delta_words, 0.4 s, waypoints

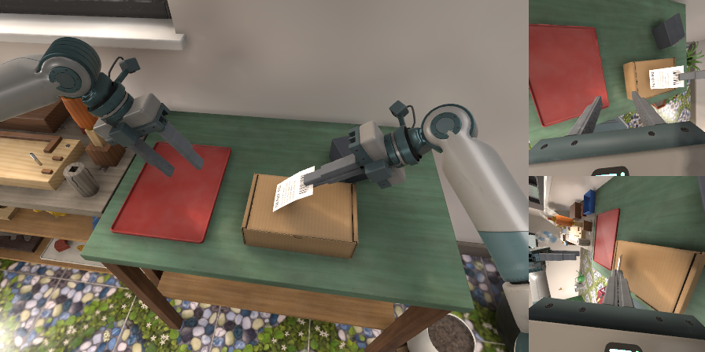R 81 495 396, -78 62 13, 61 79 -9, 0. L -187 475 426, 43 90 2, 89 -43 -14, 70. Camera 665, -2 77 64, 100 3 0

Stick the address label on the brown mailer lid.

R right 17 down 36 near 3 tipaway 0 L right 1
